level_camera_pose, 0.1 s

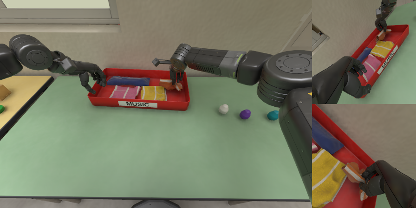R 94 428 557, 6 100 -2, -1 2 100, 1, tips 16 40 123, 21 56 125, 4 56 125, -13 51 122, -27 54 109. L -239 338 405, 8 100 1, -47 5 -88, 35, tips 15 -22 124, 21 -72 125, 4 -72 125, -13 -73 122, -27 -75 109. Base. Head 0 40. Camera 515, 0 74 68, 100 0 0
R524607389506600498499502600001t500500500i500500500m500500500r500500500l500500500 L440585351508600501453505412035t500500500i500500500m500500500r500500500l500500500 B500500500 E500500

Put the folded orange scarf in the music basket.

R523609386505600500499500600000t500504499i500497499m500499499
